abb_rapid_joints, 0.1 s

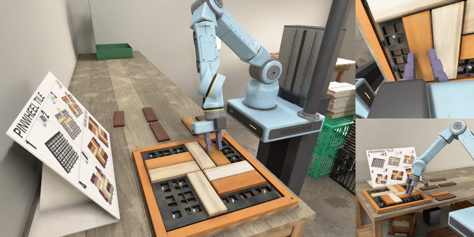R joints 2 48 48 113 -48 27 -30, 463 318 910, 0 37 -93, 100 1 1, 26. Torso joints 539. Base. Camera 777 847 1304, -29 -85 -44, -95 32 0
MoveAbsJ [2.3,48.1,48.2,112.6,-47.9,27.0,-29.6], vmax, fine, tool0;
g_MoveTo 26.2;
Set_torso [539.2];
Set_base [0.0,0.0,0.0];

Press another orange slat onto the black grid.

MoveAbsJ [2.1,48.4,48.0,112.4,-47.9,27.5,-29.8], vmax, fine, tool0;
g_MoveTo 26.3;
Set_torso [538.2];
Set_base [0.0,0.1,0.0];
